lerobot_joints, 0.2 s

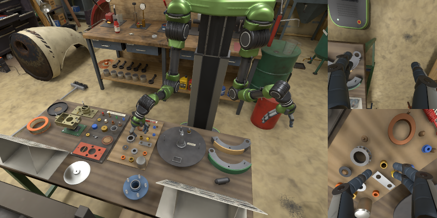R joints 9 5 107 -19 -77 -152, 533 -329 59, 0 0 -100, -78 63 0, 46, tips 0 -32 145, 12 31 146, -12 31 147. L joints 36 -4 139 -33 -106 -143, 308 455 172, 0 0 -100, -1 100 0, 126, tips 0 75 145, 12 -74 147, -12 -74 147. Torso joints 626. Base. Camera 1234 69 998, -69 -23 -68, -31 95 -1
{"right_j1.pos": 9.1, "right_j2.pos": 5.2, "right_j3.pos": 107.2, "right_j4.pos": -19.1, "right_j5.pos": -77.2, "right_j6.pos": -152.0, "right_grip.pos": 37, "right_thumb_x.pos": 0.0, "right_thumb_y.pos": -32.2, "right_thumb_z.pos": 145.5, "right_index_x.pos": 11.5, "right_index_y.pos": 31.2, "right_index_z.pos": 146.4, "right_middle_x.pos": -11.5, "right_middle_y.pos": 31.2, "right_middle_z.pos": 146.6, "left_j1.pos": 35.9, "left_j2.pos": -4.2, "left_j3.pos": 139.1, "left_j4.pos": -33.1, "left_j5.pos": -106.1, "left_j6.pos": -142.8, "left_grip.pos": 100, "left_thumb_x.pos": 0.0, "left_thumb_y.pos": 75.2, "left_thumb_z.pos": 145.4, "left_index_x.pos": 11.5, "left_index_y.pos": -74.1, "left_index_z.pos": 146.5, "left_middle_x.pos": -11.5, "left_middle_y.pos": -74.1, "left_middle_z.pos": 146.5, "t1.pos": 625.5, "forward.pos": 0.0, "left.pos": 0.0, "turn_left.pos": 0.0}

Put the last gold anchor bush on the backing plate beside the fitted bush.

{"right_j1.pos": 9.1, "right_j2.pos": 4.0, "right_j3.pos": 105.9, "right_j4.pos": -19.3, "right_j5.pos": -74.2, "right_j6.pos": -150.9, "right_grip.pos": 29, "right_thumb_x.pos": 0.0, "right_thumb_y.pos": -27.2, "right_thumb_z.pos": 145.5, "right_index_x.pos": 11.5, "right_index_y.pos": 26.2, "right_index_z.pos": 146.4, "right_middle_x.pos": -11.5, "right_middle_y.pos": 26.2, "right_middle_z.pos": 146.6, "left_j1.pos": 35.9, "left_j2.pos": -4.2, "left_j3.pos": 139.1, "left_j4.pos": -33.1, "left_j5.pos": -106.1, "left_j6.pos": -142.8, "left_grip.pos": 100, "left_thumb_x.pos": 0.0, "left_thumb_y.pos": 75.2, "left_thumb_z.pos": 145.4, "left_index_x.pos": 11.5, "left_index_y.pos": -74.1, "left_index_z.pos": 146.5, "left_middle_x.pos": -11.5, "left_middle_y.pos": -74.1, "left_middle_z.pos": 146.5, "t1.pos": 625.5, "forward.pos": 0.0, "left.pos": 0.0, "turn_left.pos": 0.0}
